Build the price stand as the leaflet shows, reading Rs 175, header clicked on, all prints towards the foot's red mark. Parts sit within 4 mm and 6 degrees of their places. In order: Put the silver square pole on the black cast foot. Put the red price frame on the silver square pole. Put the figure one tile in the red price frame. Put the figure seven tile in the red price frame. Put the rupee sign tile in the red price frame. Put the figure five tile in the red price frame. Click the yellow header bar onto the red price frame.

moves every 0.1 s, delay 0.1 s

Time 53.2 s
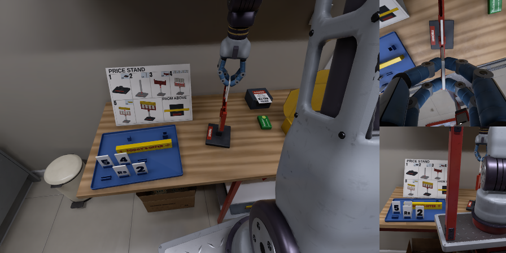C548 R535588387502600501598499481000t518494646i518508646m482508646r482494646e537477306 E483547

R500506500
R500506500
R500506500
R500506499
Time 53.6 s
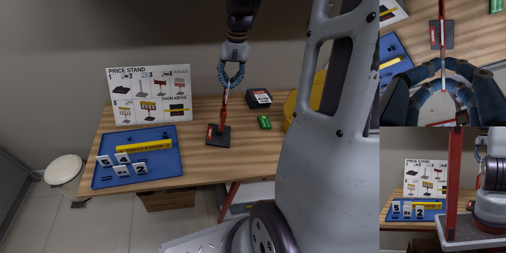C548 R535590387502600501598499481000t518494646i518508646m482508646r482494646e537478307 E483547

R500505500
R500505500
R500505500
R500505500
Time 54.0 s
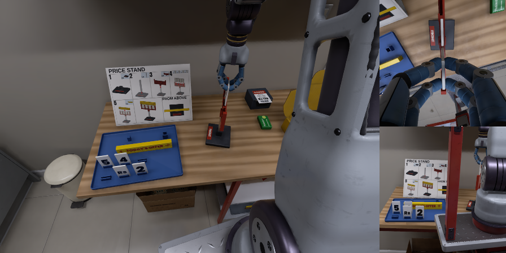C548 R535592387502600500598499481000t518494646i518508646m482508646r482494646e537478308 E483547

R500505500
R500505500
R500505500
R500504500
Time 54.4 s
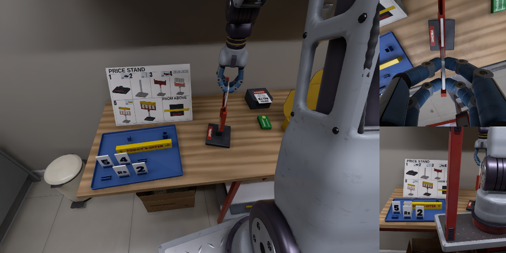C548 R535594387502600501598499481000t518494646i518508646m482508646r482494646e537479309 E483547

hold
hold
hold
R500509500
R500517500
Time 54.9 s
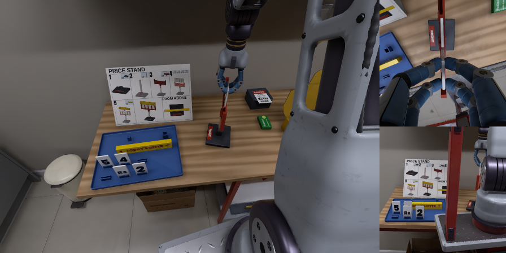C548 R535595387502600501598499481000t518494646i518508646m482508646r482494646e537479309 E483547

R500523500
R500521500
R500520500
R500516500
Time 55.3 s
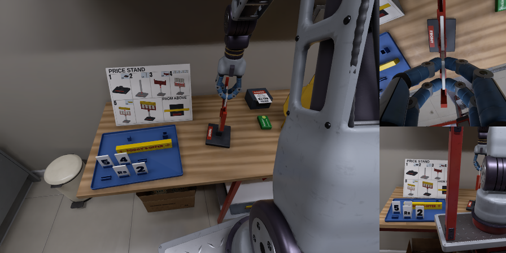C548 R535603387502600500598499481000t518494646i518508646m482508646r482494646e537482314 E483547

R500511500
R500507500
R500503500
hold
